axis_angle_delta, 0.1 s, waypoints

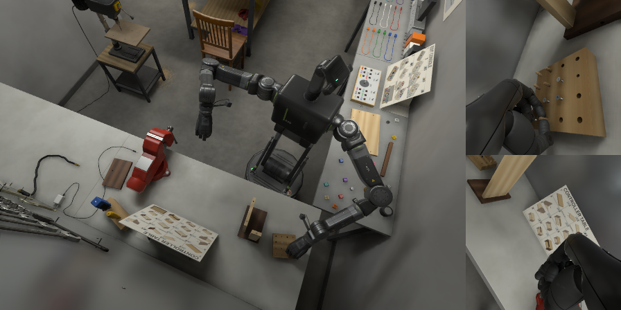R 399 -331 331, 10 -14 -98, 82 58 0, 0, tips 21 44 80, 18 47 124, 6 44 74, -10 40 66, -23 39 60. L 572 339 29, 20 19 -96, -87 49 -8, 0, tips 18 -36 105, 19 -53 107, 6 -44 72, -10 -40 64, -21 -39 58. Base. Camera 785 110 1380, -33 -24 -91, -57 82 -1

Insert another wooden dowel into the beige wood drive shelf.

right position: 0.0 -0.1 0.0; rotation: 0.61 -0.25 0.75 0.3; thumb: 0.1 -0.1 0.0; index: 0.0 0.1 0.1; middle: 0.0 0.0 0.0; ring: 0.0 0.0 0.0; little: 0.0 0.0 0.0
left position: -0.2 -0.5 3.0; rotation: -0.99 -0.14 0.01 0.5; thumb: 0.0 -0.3 -0.1; index: 0.0 0.2 -0.1; middle: 0.0 0.0 -0.3; ring: 0.0 0.0 -0.3; little: 0.0 -0.1 -0.4
base: -0.1 0.1 0.0
